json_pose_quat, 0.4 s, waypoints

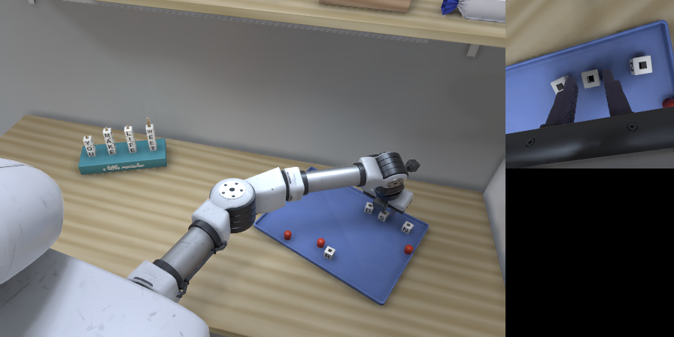R 906 -372 51, 38 -13 -91, -33 -94 -1, 32. Base. Camera 91 -289 867, 69 26 -68, 36 -93 2
{"arm": {"position": [0.906, -0.372, 0.051], "rotation": [0.032, 0.964, -0.166, 0.205], "gripper": 0.032}, "base": [0.000, 0.000, 0.000]}

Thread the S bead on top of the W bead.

{"arm": {"position": [0.907, -0.371, 0.023]}}
